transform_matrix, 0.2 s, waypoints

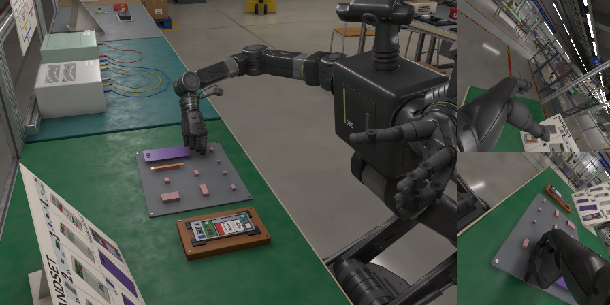R 481 -290 -4, 0 0 -100, 3 100 0, 13, tips 17 26 106, 18 65 108, 6 43 73, -9 40 65, -21 39 59. L 417 495 381, 99 -6 -15, -4 -99 11, 96, tips 15 12 123, 21 -106 124, 4 -106 125, -13 -107 122, -28 -104 102. Base. Camera 752 903 665, -26 -84 -48, -96 30 0
right matrix: -1.000 0.030 0.000 0.481 0.030 1.000 0.001 -0.290 0.000 0.001 -1.000 -0.004; gripper: 0.013; thumb: 0.017 0.026 0.106; index: 0.018 0.065 0.108; middle: 0.006 0.043 0.073; ring: -0.009 0.040 0.065; little: -0.021 0.039 0.059
left matrix: 0.152 -0.040 0.988 0.417 0.104 -0.993 -0.056 0.495 0.983 0.112 -0.147 0.381; gripper: 0.096; thumb: 0.015 0.012 0.123; index: 0.021 -0.106 0.124; middle: 0.004 -0.106 0.125; ring: -0.013 -0.107 0.122; little: -0.028 -0.104 0.102
base: 0.000 0.000 0.000

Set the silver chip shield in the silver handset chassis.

right gripper: 0.000; thumb: 0.017 0.029 0.105; index: 0.018 0.062 0.107; middle: 0.006 0.043 0.070; ring: -0.009 0.040 0.062; little: -0.021 0.039 0.056
